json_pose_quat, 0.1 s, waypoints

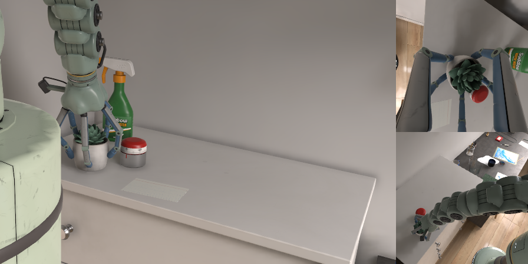R 635 249 42, 36 15 -92, 73 -65 18, 78, tips 0 -42 191, 43 -14 191, 29 39 191, -27 37 191, -41 -13 191. Camera -255 -397 431, 88 38 -29, 41 -91 8
{"arm": {"position": [0.635, 0.249, 0.042], "rotation": [0.009, 0.887, 0.415, 0.201], "gripper": 0.078, "thumb": [0.000, -0.042, 0.191], "index": [0.043, -0.014, 0.191], "middle": [0.029, 0.039, 0.191], "ring": [-0.027, 0.037, 0.191], "little": [-0.041, -0.013, 0.191]}}

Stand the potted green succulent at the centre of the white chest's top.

{"arm": {"position": [0.635, 0.249, 0.048], "rotation": [0.009, 0.887, 0.415, 0.202], "gripper": 0.064, "thumb": [0.000, -0.022, 0.186], "index": [0.015, -0.004, 0.184], "middle": [0.011, 0.016, 0.185], "ring": [-0.009, 0.012, 0.184], "little": [-0.014, -0.005, 0.184]}}
